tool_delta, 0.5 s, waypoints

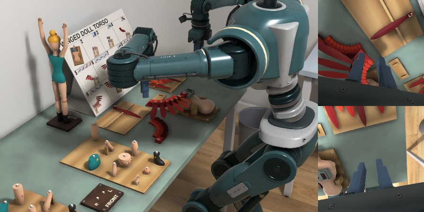R 160 770 1712, 0 100 0, 48 0 88, 22. L -46 798 1464, 0 100 1, -22 -1 98, 26. Base. Camera 909, 0 50 86, 100 -1 0

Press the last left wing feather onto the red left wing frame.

R500500500 L567555511496501433500 B500500500
